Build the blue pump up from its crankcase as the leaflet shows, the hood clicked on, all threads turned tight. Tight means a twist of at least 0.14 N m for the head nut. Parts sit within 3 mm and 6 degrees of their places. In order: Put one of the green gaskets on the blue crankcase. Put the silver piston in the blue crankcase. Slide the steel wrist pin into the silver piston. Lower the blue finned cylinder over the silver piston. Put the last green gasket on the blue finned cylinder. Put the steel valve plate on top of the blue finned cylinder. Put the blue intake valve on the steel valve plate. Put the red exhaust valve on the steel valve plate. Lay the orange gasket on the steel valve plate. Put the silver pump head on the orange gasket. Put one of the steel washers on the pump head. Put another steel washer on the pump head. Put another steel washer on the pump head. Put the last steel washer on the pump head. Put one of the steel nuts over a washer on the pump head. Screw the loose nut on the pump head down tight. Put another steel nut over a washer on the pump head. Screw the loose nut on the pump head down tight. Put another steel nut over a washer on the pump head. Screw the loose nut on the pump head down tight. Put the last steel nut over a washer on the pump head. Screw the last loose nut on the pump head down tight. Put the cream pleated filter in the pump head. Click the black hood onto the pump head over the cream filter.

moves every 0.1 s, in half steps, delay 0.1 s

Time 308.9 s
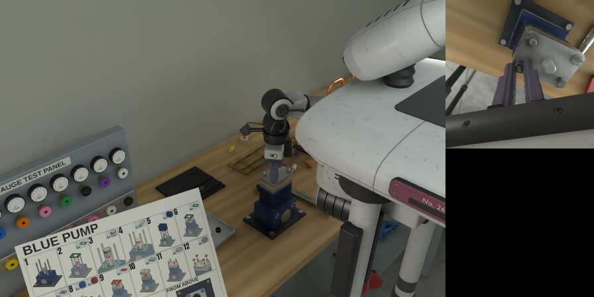C533 R529687501500600500518500598012e615650518

hold
hold
R500500500500548500500e509468488
R500500500500596500500
R500500500500624500500
R500500500500626500500e514432470
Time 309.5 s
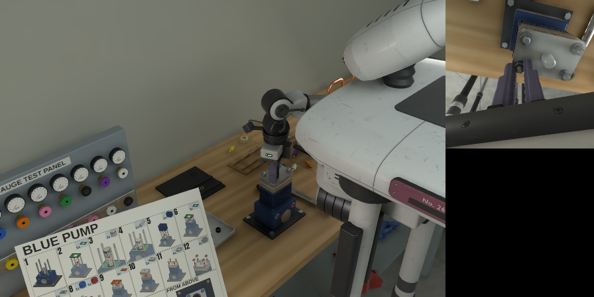C533 R529688501500600500547500588012e617645516

R500500500500626500500
R502500499500626500500e510428463
R502500499498624501500e505454474
R502500499498624501500e503478486
R502500499498626501500e500496496
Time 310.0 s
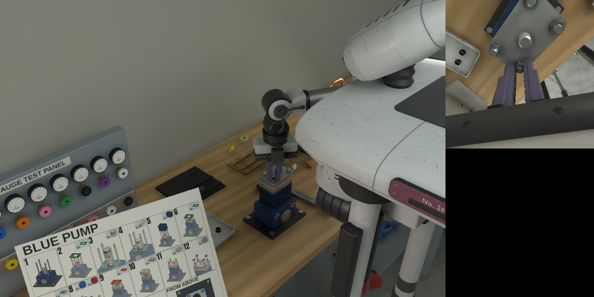C533 R528688501500600500600500499012e619629509

R502500499500626500500e499506503
R502500499499626498500e499504503
R502500499499624498500e498498501
R502500499500626500500e500500500
R502500499500626500500e501506502
